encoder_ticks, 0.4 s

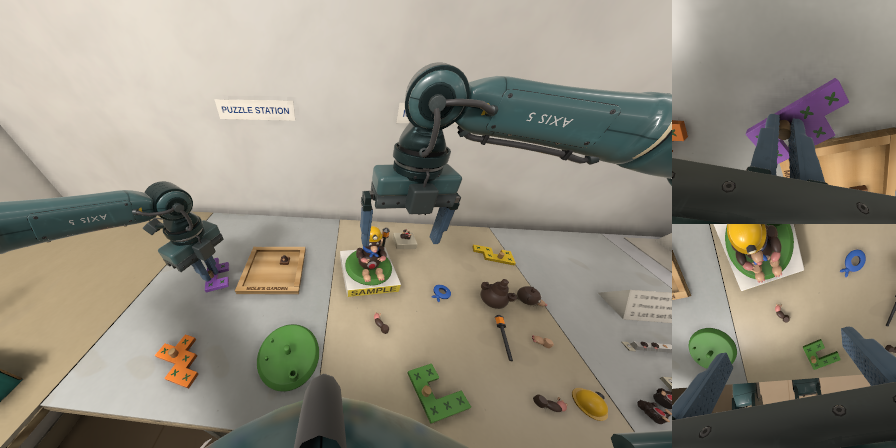R joints 109 39 -89 110 -72 96 -107, 397 -127 238, 0 0 -100, 0 -100 0, 110. L joints 98 52 -112 94 -86 74 -79, 489 290 56, 0 -1 -100, 88 -48 1, 12. Torso joints 329. Base. Camera 115 -4 489, 79 -4 -62, -5 -100 0
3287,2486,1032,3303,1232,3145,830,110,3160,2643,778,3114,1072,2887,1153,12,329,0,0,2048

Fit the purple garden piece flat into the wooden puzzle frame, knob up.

3289,2486,1032,3302,1234,3146,829,110,3213,2588,794,3137,1112,2934,1442,0,327,0,0,2048
